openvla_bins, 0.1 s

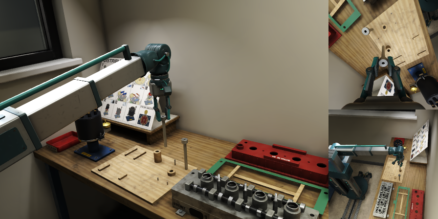R -5 24 1031, 8 94 34, -95 18 -26, 22. Base. Camera 587, -8 -94 -34

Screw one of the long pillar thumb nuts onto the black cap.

111 123 134 125 95 116 36 128 128 128
